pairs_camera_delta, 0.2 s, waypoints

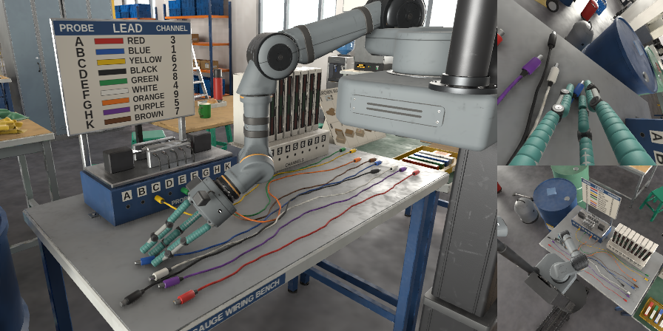R -206 189 840, -75 65 -10, -53 -69 -48, 27. Base. Camera 480, 0 -94 -33

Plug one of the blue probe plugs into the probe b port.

position x=+1 y=+4 z=+3 rotation rx=+0.3 ry=+0.4 rz=-0.6 grip=-26 | base forward=+0 left=+0 turn_left=+0.0
